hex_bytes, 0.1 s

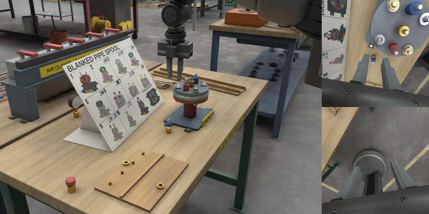R 552 223 1174, 0 100 0, 94 0 35, 57. L 48 356 1013, 0 100 0, 92 0 -39, 24. Base. Camera 541, 0 42 91, 100 0 0

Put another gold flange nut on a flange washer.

8008008008008008007A76FA7B48658047FD67FC71800800800
